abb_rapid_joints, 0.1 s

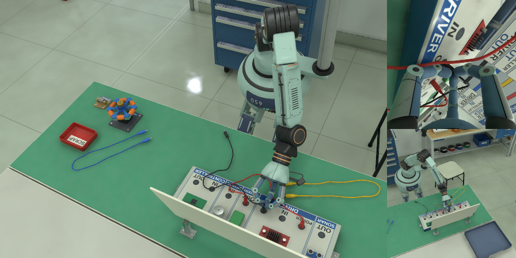R joints -29 34 107 54 -33 -34, 588 230 71, 80 -2 -60, 60 0 80, 6, tips 0 -9 129, 9 8 135, -7 9 134. Torso joints 214. Base. Camera 1199 421 1191, -54 -38 -75, -48 87 -9
MoveAbsJ [-28.8,34.4,107.4,53.8,-33.4,-34.4], vmax, fine, tool0;
g_MoveTo 6.0;
Set_thumb [0.0,-8.6,129.0];
Set_index [9.1,8.4,134.7];
Set_middle [-7.5,9.4,134.4];
Set_torso [213.5];
Set_base [0.0,0.0,0.0];

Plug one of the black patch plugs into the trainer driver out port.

MoveAbsJ [-28.4,36.6,105.5,55.1,-31.6,-35.7], vmax, fine, tool0;
g_MoveTo 0.0;
Set_thumb [0.0,-6.4,127.6];
Set_index [-6.9,-4.1,122.3];
Set_middle [9.0,-5.0,121.9];
